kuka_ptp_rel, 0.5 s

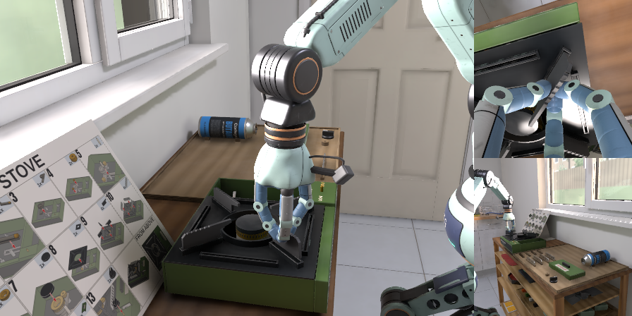R joints -47 30 83 -10 59 7, 377 407 119, 1 1 -100, 72 70 2, 0, tips 0 -10 145, 5 5 146, -5 5 147. Torso joints 167. Base. Camera 293 1041 497, 22 -90 -37, -97 -22 -3

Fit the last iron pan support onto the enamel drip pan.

PTP_REL {A1 -0.24, A2 -2.68, A3 6.19, A4 -2.40, A5 -8.60, A6 2.84}
GRIP(30.5)
